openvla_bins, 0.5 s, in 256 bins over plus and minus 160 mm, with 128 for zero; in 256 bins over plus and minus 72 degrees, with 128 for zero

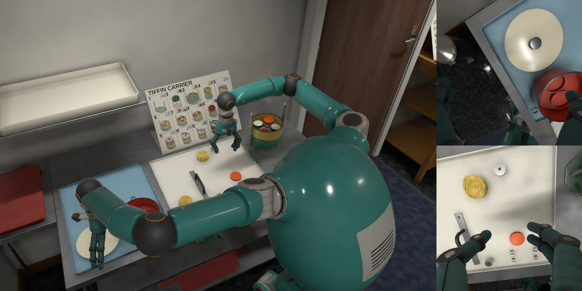R 31 12 1423, 1 77 64, 95 -21 24, 60, tips 0 -39 145, 12 38 146, -12 38 146. L -355 305 1087, 1 75 66, 9 -65 75, 126, tips 0 96 131, 12 -95 133, -12 -95 133. Base. Camera 1844, -1 -76 -65

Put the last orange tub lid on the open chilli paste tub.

128 128 128 128 128 128 123 128 128 128 128 128 128 128 128 128 128 128 128 128 128 128 255 128 128 128 128 128 128 128 128 128 124 117 128
